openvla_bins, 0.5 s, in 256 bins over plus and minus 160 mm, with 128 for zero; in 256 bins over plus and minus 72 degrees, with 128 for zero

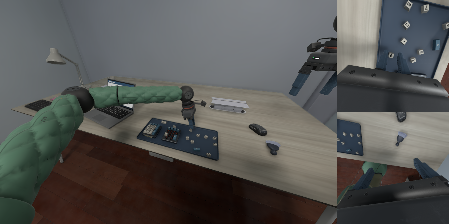R 498 -72 395, 0 85 52, 100 -3 5, 110. L 151 84 696, 27 87 41, -39 49 -78, 26. Camera 1240, 0 -85 -53

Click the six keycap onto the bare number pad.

127 128 129 128 128 128 255 126 143 138 127 131 129 60
